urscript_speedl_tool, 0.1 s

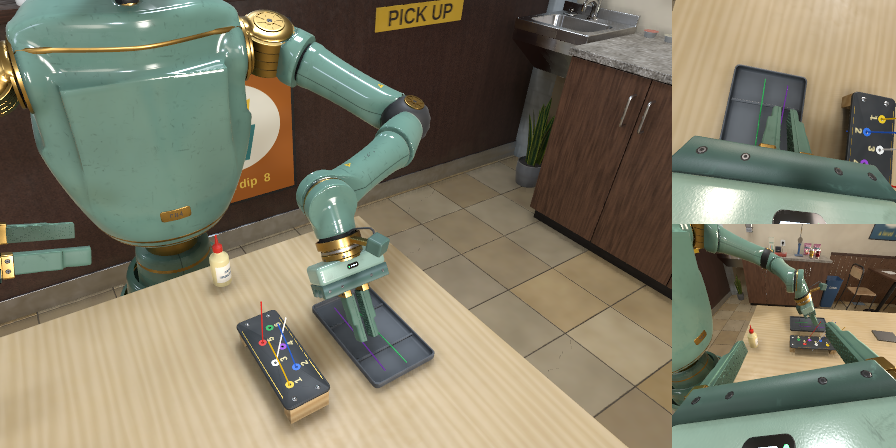R -316 365 480, 82 26 51, 57 -27 -77, 110. L 53 566 530, 30 83 -47, -86 2 -50, 10. Camera 607, 1 57 82, 100 -1 0

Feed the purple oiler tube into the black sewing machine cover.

speedl(in_tool([0.000, 0.000, 0.000, 0.00, 0.00, 0.00]), a=5) # right
rq_move(0) # right
speedl(in_tool([-0.025, 0.006, 0.032, 0.00, 0.00, 0.00]), a=5) # left
rq_move(232) # left
